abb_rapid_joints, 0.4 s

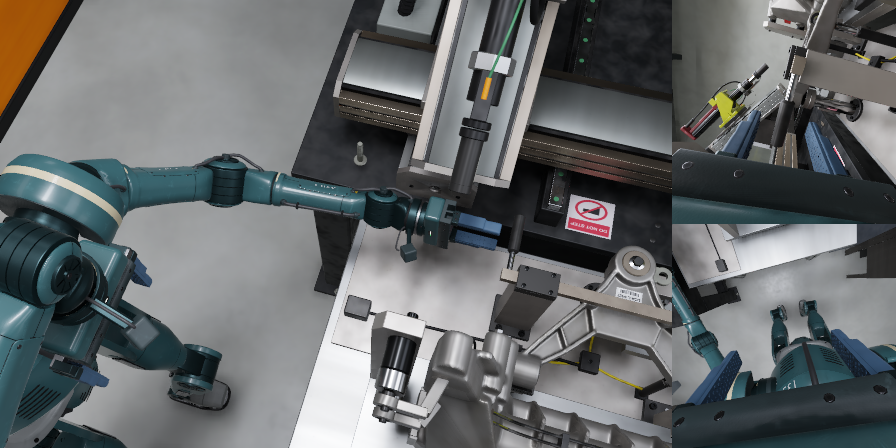R joints 140 5 -80 75 -42 111 -95, 286 37 1385, 0 0 -100, 0 -100 0, 110. L joints 30 36 -16 62 -13 8 -38, 698 437 1006, 100 -3 6, 6 -1 -100, 56. Torso joints 453. Camera 607 -73 2095, -16 38 -91, 96 29 -4
T_ROB_R: MoveAbsJ [140.0,4.7,-80.0,74.8,-41.9,111.5,-95.4], vmax, fine, tool0;
T_ROB_R: g_MoveTo 110.0;
T_ROB_L: MoveAbsJ [29.9,35.9,-15.7,62.0,-12.7,8.3,-38.0], vmax, fine, tool0;
T_ROB_L: g_MoveTo 55.8;
Set_torso [453.3];

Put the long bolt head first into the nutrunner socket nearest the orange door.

T_ROB_L: MoveAbsJ [11.7,38.9,-5.3,82.6,-10.6,0.9,-36.6], vmax, fine, tool0;
T_ROB_L: g_MoveTo 49.8;
